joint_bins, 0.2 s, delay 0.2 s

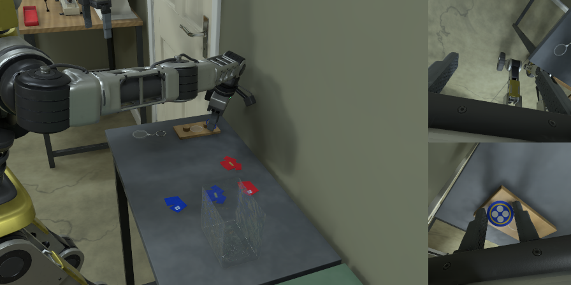R joints 81 -1 -101 25 -68 74 -102, 594 -36 30, -5 26 -96, -83 -55 -10, 36. L joints -30 130 36 104 123 -81 34, 413 299 261, 0 0 -100, 0 -100 0, 110. Torso joints 404. Base. Camera -170 -888 672, 57 63 -53, 76 -65 4

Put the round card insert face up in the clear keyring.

135 141 127 155 127 127 142 76 128 128 128 128 128 128 128 255 128 128 128 128
